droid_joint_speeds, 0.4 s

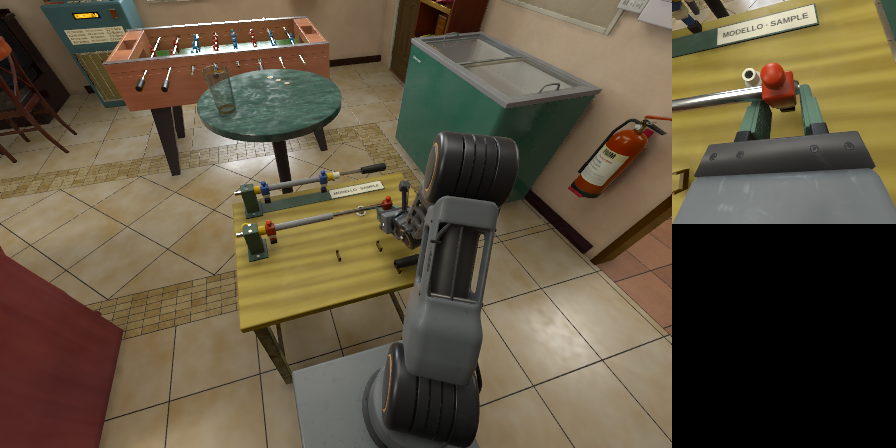R joints 27 38 122 144 43 14, 551 -164 58, 86 1 -50, 2 -100 0, 37. Torso joints 407. Camera 15 146 692, 63 -17 -75, -26 -97 0

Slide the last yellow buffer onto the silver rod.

[0.03, -0.06, 0.07, -0.02, 0.02, 0.00, 0.61, 0.000]
